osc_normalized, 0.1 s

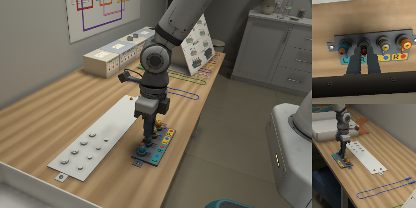R 506 101 58, 0 0 -100, -8 -100 0, 10. Base. Camera 375 597 464, 20 -83 -52, -95 -29 10

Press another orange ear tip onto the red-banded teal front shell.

[-0.002, -0.001, -0.015, 0.000, 0.000, 0.000, 0.85, 0.000, 0.000, 0.000]
